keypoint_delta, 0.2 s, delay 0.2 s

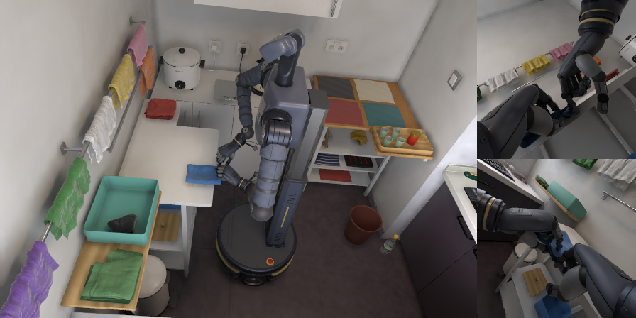R 44 1379 1239, -27 94 -21, -74 -34 -59, 22, tips 15 21 124, 15 72 125, 6 44 74, -10 40 66, -21 39 60. L 14 1363 1183, -79 47 39, 42 88 -21, 0, tips 15 -36 124, 16 -57 125, 7 -43 70, -10 -41 62, -22 -40 56. Base. Camera 1370, 7 73 68, 100 -9 0

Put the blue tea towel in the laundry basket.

R500500501502502502496498497t500500500i500500500m500500500r500500500l501500500 L499497503505509498496490503t500509500i499490500m500500502r500500503l500500503 B500500500
